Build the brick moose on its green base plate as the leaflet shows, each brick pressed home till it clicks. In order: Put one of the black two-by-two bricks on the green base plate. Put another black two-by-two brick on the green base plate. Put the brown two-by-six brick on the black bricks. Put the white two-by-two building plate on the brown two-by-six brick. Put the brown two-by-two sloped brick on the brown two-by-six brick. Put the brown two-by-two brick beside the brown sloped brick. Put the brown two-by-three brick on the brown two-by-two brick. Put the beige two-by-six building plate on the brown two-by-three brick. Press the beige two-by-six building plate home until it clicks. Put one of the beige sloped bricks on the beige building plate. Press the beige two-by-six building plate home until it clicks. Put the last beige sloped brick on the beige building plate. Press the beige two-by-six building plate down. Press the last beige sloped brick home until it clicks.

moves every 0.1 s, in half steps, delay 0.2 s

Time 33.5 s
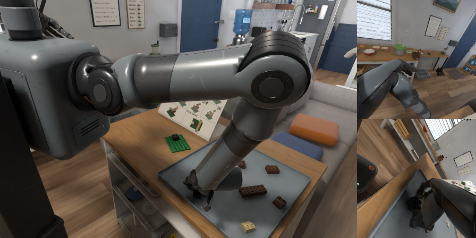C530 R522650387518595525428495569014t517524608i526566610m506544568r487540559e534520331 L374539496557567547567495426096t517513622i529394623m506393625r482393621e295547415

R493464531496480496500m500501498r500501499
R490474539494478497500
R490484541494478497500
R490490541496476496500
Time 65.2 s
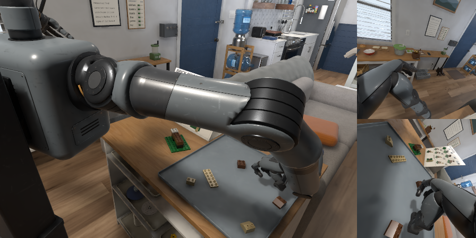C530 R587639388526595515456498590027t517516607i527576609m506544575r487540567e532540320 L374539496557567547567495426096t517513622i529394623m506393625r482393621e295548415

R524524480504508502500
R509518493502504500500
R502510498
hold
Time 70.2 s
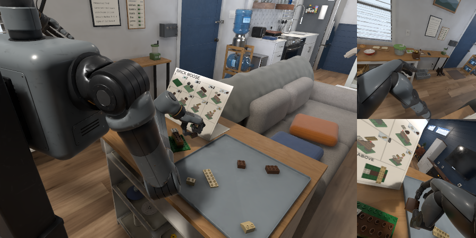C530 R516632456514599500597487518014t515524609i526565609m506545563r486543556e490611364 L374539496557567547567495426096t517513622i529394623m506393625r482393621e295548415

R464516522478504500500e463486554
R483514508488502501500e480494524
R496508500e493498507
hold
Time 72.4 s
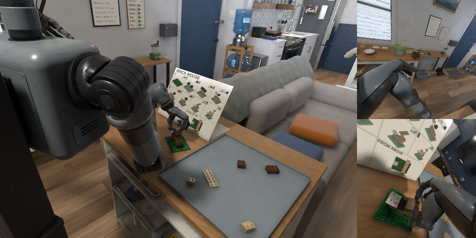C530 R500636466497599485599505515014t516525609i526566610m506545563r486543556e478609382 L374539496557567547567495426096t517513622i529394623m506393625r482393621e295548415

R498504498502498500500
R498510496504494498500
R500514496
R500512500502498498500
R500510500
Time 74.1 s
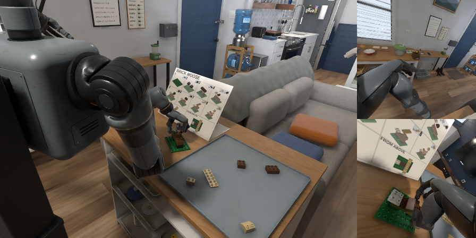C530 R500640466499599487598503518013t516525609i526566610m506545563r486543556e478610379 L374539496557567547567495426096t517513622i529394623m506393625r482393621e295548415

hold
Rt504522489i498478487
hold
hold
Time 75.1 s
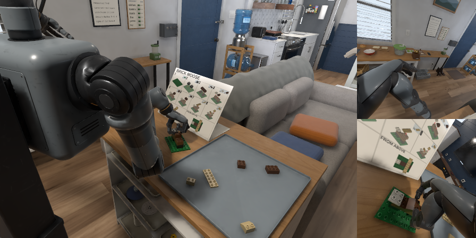C530 R500640466499599487598503518014t516525608i526566609m506545563r486543556e478610379 L374539496557567547567495426096t517513622i529394623m506393625r482393621e295548415

R500498500t500497500i500503500
R500492500t500494500i500507500m500500502r500499502
R500482500t501493501i501508500m500500506r500499505
R502476498t501495500m500498507
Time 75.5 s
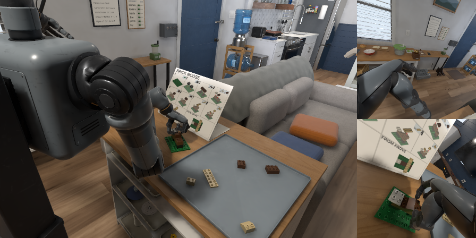C530 R500640466499599487598503518018t516523608i526569609m506545563r486543556e478610379 L374539496557567547567495426096t517513622i529394623m506393625r482393621e295548415

R506472497502500500500t501497499m500499507r500499505
R511470493506502497500m500500506r500499505
R528474481514506495500r500499505
R549482469523512492500m500501503r500499504e521512450
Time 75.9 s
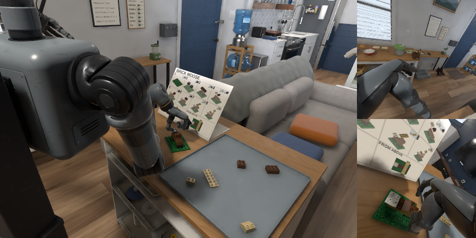C530 R501634465500599489598502518027t517516608i527576609m506543572r487541563e479610379 L374539496557567547567495426096t517513622i529394623m506393625r482393621e295548415

R574490454531516489500e527512425
R593498443535520486500m500500501e533508408
R602502436533522487500e531502408
R604506437527522489500e522498421
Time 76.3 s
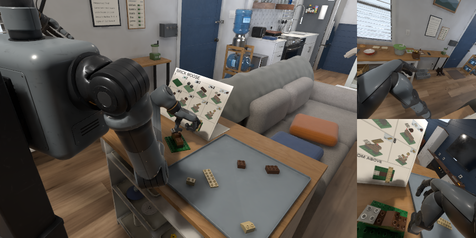C530 R516631457507599510600492505027t517516607i527576609m506544575r487540567e484612364 L374539496557567547567495426096t517513622i529394623m506393625r482393621e295548415

R607512439517522492500e516496440
R607516439510522499500e514494458
R607520441507522505500e515494472
R607524441507522511500e518492480
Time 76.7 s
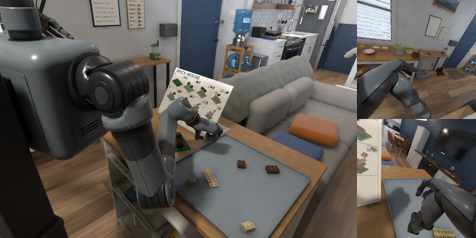C530 R537633445514597522599488490027t517516607i527576609m506544575r487540567e488612352 L374539496557567547567495426096t517513622i529394623m506393625r482393621e295548415

R603530442510520515500e517494486
R593532447510518515500e515494490
R570532459509514513500e514494495
R550530473509510511500
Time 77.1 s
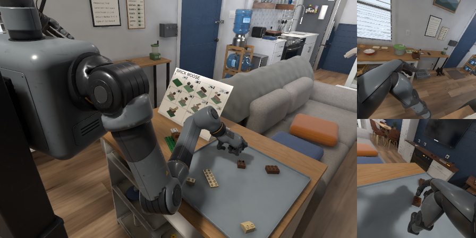C530 R560639433509596526597498474027t517516607i527576609m506544575r487540567e491610347 L374539496557567547567495426096t517513622i529394623m506393625r482393621e295548415

R528526483
R511518493500502502500
hold
R500502500
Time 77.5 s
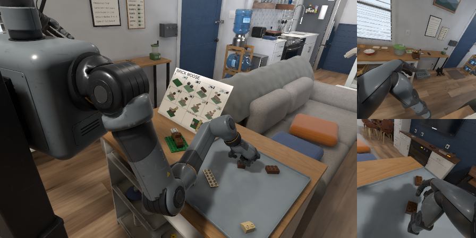C530 R569645428503595530595507468027t517516607i527576609m506544575r487540567e493609346 L374539496557567547567495426096t517513622i529394623m506393625r482393621e295548415

hold
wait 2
R500508504498502500500
R501514508494502501500
R501522510492502501500
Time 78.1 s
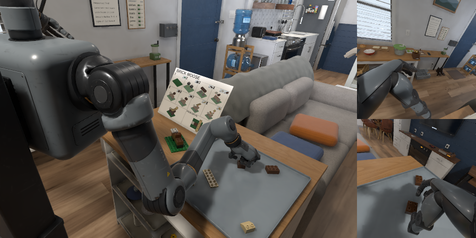C530 R569646428504595530594507468027t517516607i527576609m506544575r487540567e493609347 L374539496557567547567495426096t517513622i529394623m506393625r482393621e295548415

R501528508494502503500t501503500i500497500
R500526504t500505500i499495500
R500518500
Rt500504500i500495500
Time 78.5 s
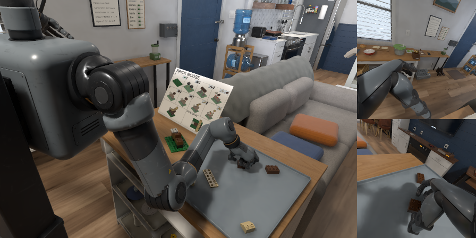C530 R569650429503597526594506466027t517516607i527576609m506544575r487540567e494609350 L374539496557567547567495426096t517513622i529394623m506393625r482393621e295548415

R500502500i499495500
Rt500502500i499495500
Rt500502500i499495500
Rt500499500i500499500
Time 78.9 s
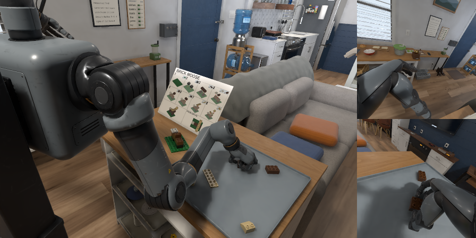C530 R569653429503597526594506466018t517522608i526569609m506544575r487540567e494609350 L374539496557567547567495426096t517513622i529394623m506393625r482393621e295548415

Rt501506498i500493496m500500499r500500499
Rt502515495i499485492m500500497r500500497
Rt503522492i499480489
Rm500500497r500500497
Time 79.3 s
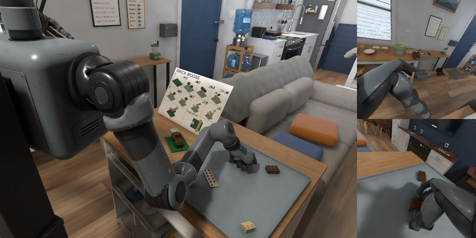C530 R570653430503597526594506466016t517523607i526566608m506544574r487540566e494609350 L374539496557567547567495426096t517513622i529394623m506393625r482393621e295548415

Rt502522491i498478488m500500497r500500497
Rt503522491m500500497r500500497
R500494500m500500497r500500497
R500486500m500500497r500500497
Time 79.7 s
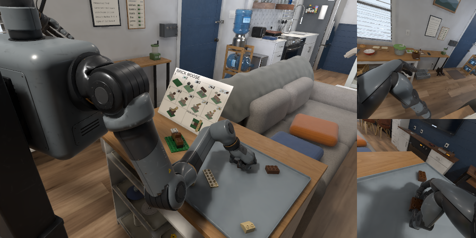C530 R570653430503597526594506466014t517524607i526566609m506544571r487540563e494609350 L374539496557567547567495426096t517513622i529394623m506393625r482393621e295548415

R500476500
R498466500i498478486m500500497r500501498
R486458505500498496500
R469454513497494492500e499500492
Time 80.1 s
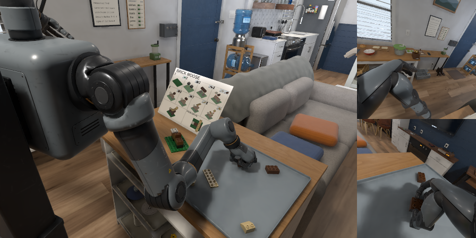C530 R569650430503597526594506466014t516525608i526566610m506544567r487540559e494609350 L374539496557567547567495426096t517513622i529394623m506393625r482393621e295548415

R446458523497490490500m500501498r500501498
R425462536497486486500
R404468544496484484500
R392470549496482484500e476508500
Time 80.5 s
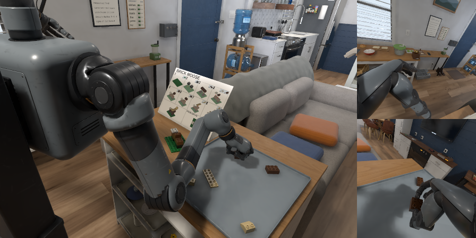C530 R561640433508597525596500471014t516525608i526566610m506545565r487542557e492610349 L374539496557567547567495426096t517513622i529394623m506393625r482393621e295548415

R389472551497478488500e480506506
R391476551498478496500e481506512
R391482551501476506500e478506518
R391486551503476512500e476506520
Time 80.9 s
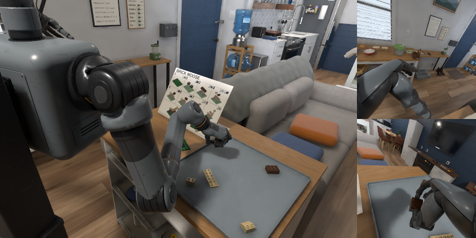C530 R538633444514596524598489486015t516525608i526566610m506545564r487542556e487612350 L374539496557567547567495426096t517513622i529394623m506393625r482393621e295548415

R394494551504476516500
R402500548506476518500e486504518
R419508538506480516500e505500510
R440516526503486512500e511498505
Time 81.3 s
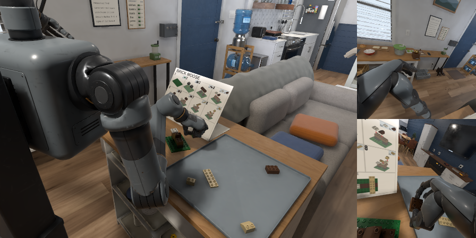C530 R517631453504596527600496501015t516525608i526566610m506545564r487542556e482613354 L374539496557567547567495426096t517513622i529394623m506393625r482393621e295548415

R465518515503490508500
R485514508
R496508502500498502500
hold
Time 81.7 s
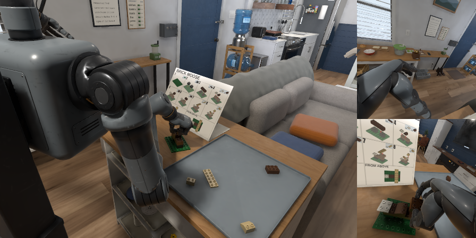C530 R502633460492595529599504513015t516525608i526566610m506545564r487542556e483613355 L374539496557567547567495426096t517513622i529394623m506393625r482393621e295548415

hold
hold
hold
R500506498496504500500
R502512496492506501500
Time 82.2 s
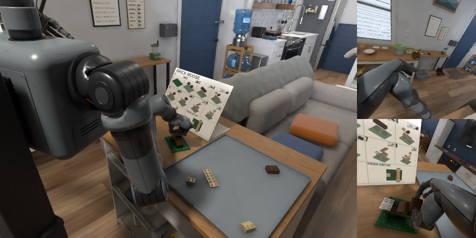C530 R502634460491595529599505513015t516525608i526566610m506545564r487542556e483613355 L374539496557567547567495426096t517513622i529394623m506393625r482393621e295548415

R502518498494504501500
R500524500498502500500
R498524502
R498520502
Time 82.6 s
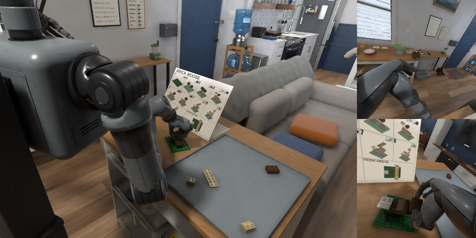C530 R502637459492596526599506510014t516525608i526566610m506545564r487542556e482613357 L374539496557567547567495426096t517513622i529394623m506393625r482393621e295548415

R500514502
R500510500
hold
R500502500
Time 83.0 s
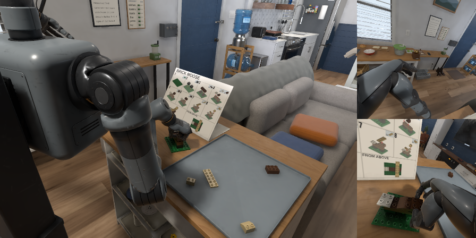C530 R502641460492596526599506510014t516525608i526566610m506545564r487542556e482613356 L374539496557567547567495426096t517513622i529394623m506393625r482393621e295548415

hold
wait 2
R500506500
R500510500
R500512500
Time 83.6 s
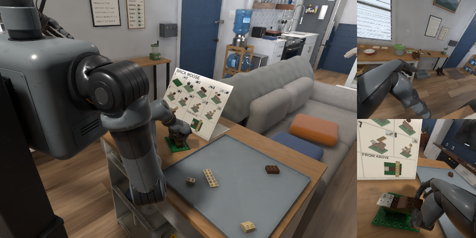C530 R502642460492596526599506510014t516525608i526566610m506545564r487542556e482613356 L374539496557567547567495426096t517513622i529394623m506393625r482393621e295548415

R500516500
R500520500
R500520500498500500500
hold
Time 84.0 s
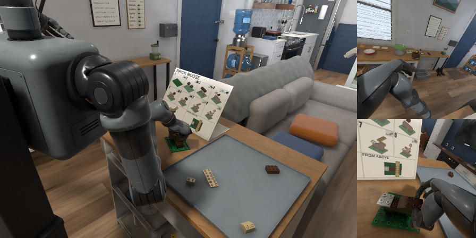C530 R502643460492596527599505510015t516525608i526566609m506545564r487542556e481613356 L374539496557567547567495426096t517513622i529394623m506393625r482393621e295548415

hold
hold
R500512500
R500508500t504517494i499482491r500501500
R500506500t501506498i499493497r500501500
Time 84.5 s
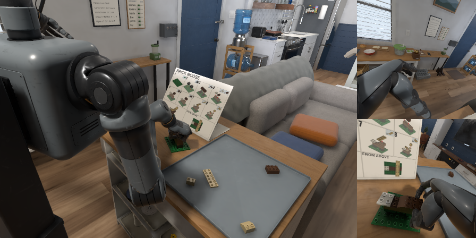C530 R502643460493596527599505510015t516525607i526567609m506545564r487542556e481613356 L374539496557567547567495426096t517513622i529394623m506393625r482393621e295548415

R500504500t500499500i500501500r500499500
Rt500498500r500499500
R500502500t500497500i500502500
R500498500t500497500i500502500
R500492500t500494501i501507500m500500502r500500502
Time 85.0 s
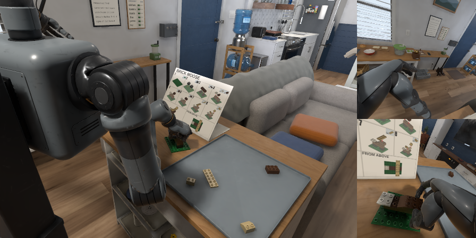C530 R502643460492596526599505510016t516524607i526568609m506545564r487542556e481613356 L374539496557567547567495426096t517513622i529394623m506393625r482393621e295548415

R500484500t501494500i501508499m500499505r500499505
R502476500t501496500m500498507r500498506
R506470497498498498500i500502500m500499507r500498506e511498507
R514468495496496496500m500500506r500500505e519498506
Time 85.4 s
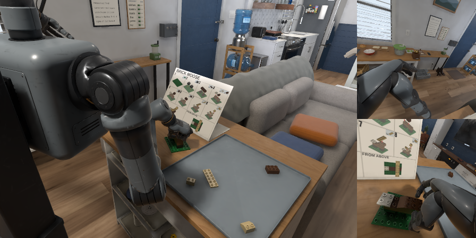C530 R502641460492596526599505510025t516518608i526574609m506545566r487541558e481613356 L374539496557567547567495426096t517513622i529394623m506393625r482393621e295548415

R533472491491488493500r500500504
R557478482485480491500
R582482474481472488500m500500501
R603488466479464488500r500500501e571474465
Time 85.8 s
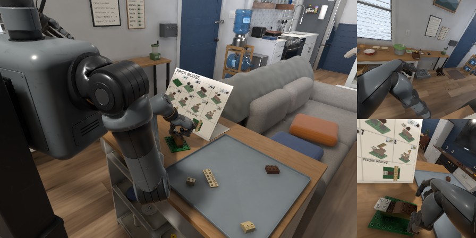C530 R507634458494598520599502516027t517517608i527576609m506544574r487540565e487612357 L374539496557567547567495426096t517513622i529394623m506393625r482393621e295548415

R615494460479458490500e576466452
R618498458483458494500e571462447
R618500456489458495500e563458442
R618500458494456497500
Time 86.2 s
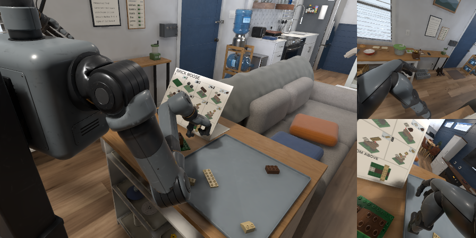C530 R526632451499600506592499539027t517517608i527576609m506544575r487540567e499607351 L374539496557567547567495426096t517513622i529394623m506393625r482393621e295548415

R618504456496456498500
R618508456500458500500
R618510456502458496500
R618512454501458490500
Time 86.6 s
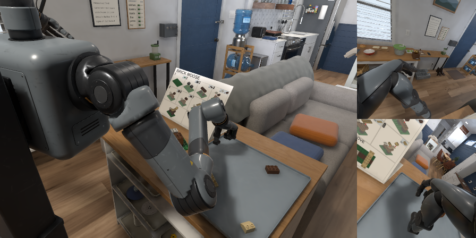C530 R552633442500600499574501567027t517517608i527576609m506544575r487540567e512597339 L374539496557567547567495426096t517513622i529394623m506393625r482393621e295548415

R616516454500458484500
R614518455500458478500
R606524459495460474500
R597528462493464473500
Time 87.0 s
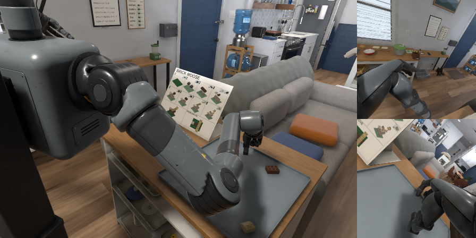C530 R581636431509600500545496589027t517517608i527576609m506544575r487540567e523583331 L374539496557567547567495426096t517513622i529394623m506393625r482393621e295548415

R575530470493472475500
R554530479494480480500
R529526487495490488500
R512518495497496494500
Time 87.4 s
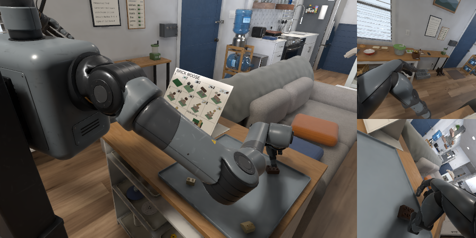C530 R600641425526597501523493597027t517517608i527576609m506544575r487540567e528578333 L374539496557567547567495426096t517513622i529394623m506393625r482393621e295548415

R502510498
hold
hold
hold
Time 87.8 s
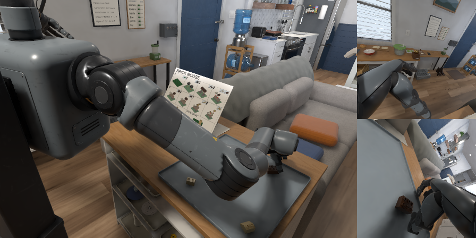C530 R604645423531595500518494598027t517517608i527576609m506544575r487540567e528578335 L374539496557567547567495426096t517513622i529394623m506393625r482393621e295548415

hold
R500508500
R500518502
R500526502
R500530502t500503500i500497500
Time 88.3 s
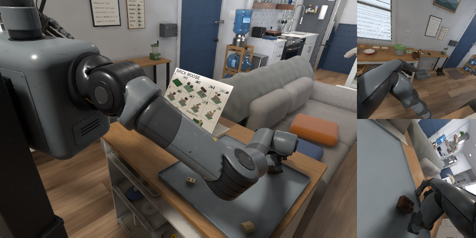C530 R604646423531595500518494598027t517517608i527576609m506544575r487540567e528578336 L374539496557567547567495426096t517513622i529394623m506393625r482393621e295548415

R500526500t500505500i500495500
R500516500i500495500
R498508500t500504500i500495500
Ri500495500
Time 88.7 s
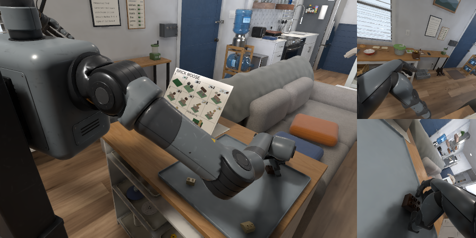C530 R604652423531595500518494598022t517520608i526572609m506544575r487540567e528580338 L374539496557567547567495426096t517513622i529394623m506393625r482393621e295548415

Rt500502500i500495500
Rt500502500i500495500
Rt500502499i500496498
Rt501511496i499489494m500500498r500500498
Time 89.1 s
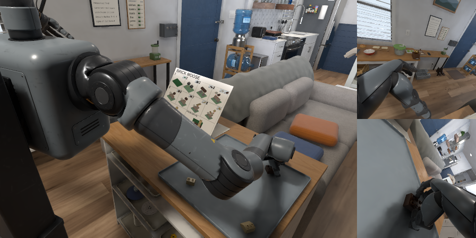C530 R604652423531595500518494598017t517522608i526567609m506544575r487540567e527581338 L374539496557567547567495426096t517513622i529394623m506393625r482393621e295548415

Rt502519493i499483490m500500497r500500497
Rt503521492i499481489
Rt503522492i498478488m500500497r500500497
Rt503522491m500500497r500500497
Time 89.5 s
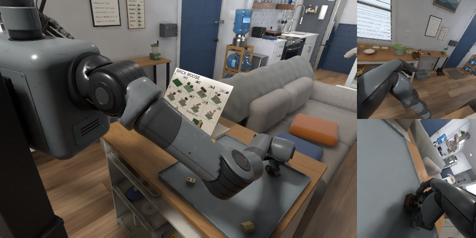C530 R604652423531595500518494598014t517524607i526566609m506544572r487540564e527581338 L374539496557567547567495426096t517513622i529394623m506393625r482393621e295548415

R500498500m500500497
R500494500i498478487m500500497r500500497
R502488500
R500478500m500500497r500500497
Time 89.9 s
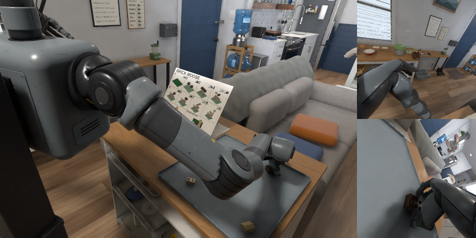C530 R604652423531595500518494598014t516524608i526566610m506544569r487540561e527581338 L374539496557567547567495426096t517513622i529394623m506393625r482393621e295548415

R494468501500498502500
R480460506502490502500t504522491m500500497r500501498
R463458514502480502500
R438460522502466500500
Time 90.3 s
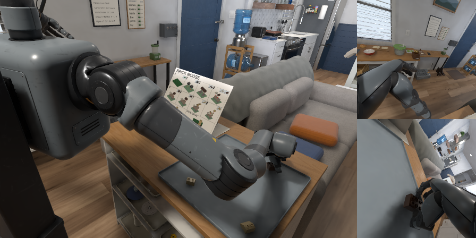C530 R602645424530595502515494599014t516525608i526566610m506544566r487540558e528578335 L374539496557567547567495426096t517513622i529394623m506393625r482393621e295548415

R413464531504454500500i498477486m500501499r500501499
R393468537502444498500
R382472542500438498500
R380474546498436496500
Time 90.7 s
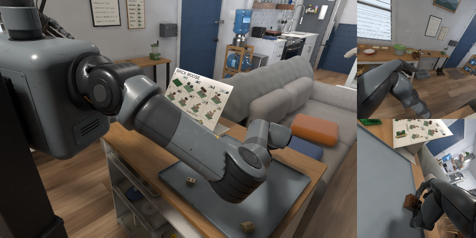C530 R584637430529595513482492598014t516525608i526566610m506545564r487542557e529572329 L374539496557567547567495426096t517513622i529394623m506393625r482393621e295548415

R378478546493434495500
R376480546491434495500
R376482548490436497500
R376484548490436499500
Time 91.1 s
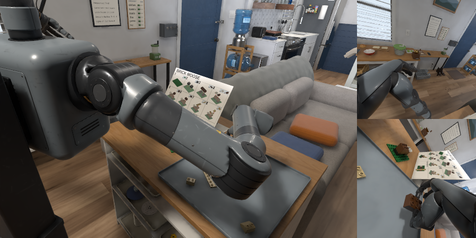C530 R561633439526594521443497582014t516525608i526566610m506545564r487542557e530570330 L374539496557567547567495426096t517513622i529394623m506393625r482393621e295548415

R376486548490434499500
R378488548492432503500
R378490548495432507500
R382496546499434510500
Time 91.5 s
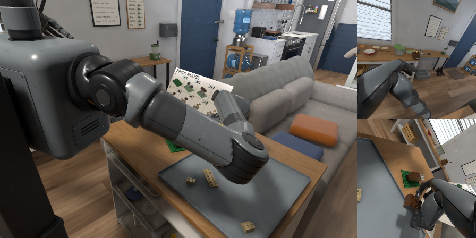C530 R534630449516595525411503546014t516525608i526566610m506545564r487542557e533571340 L374539496557567547567495426096t517513622i529394623m506393625r482393621e295548415

R390502543503438514500
R411506535505450514500t505522491r500501500
R432510527505462510500
R459514516503476506500
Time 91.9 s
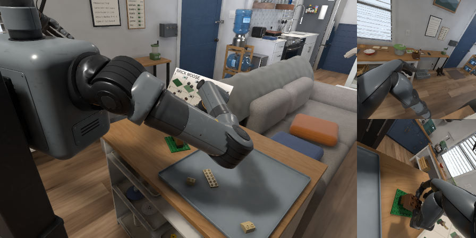C530 R509629459496596529400496500014t516525608i526566610m506545564r487542557e532578359 L374539496557567547567495426096t517513622i529394623m506393625r482393621e295548415

R482514506502490504500
R494508501
hold
hold
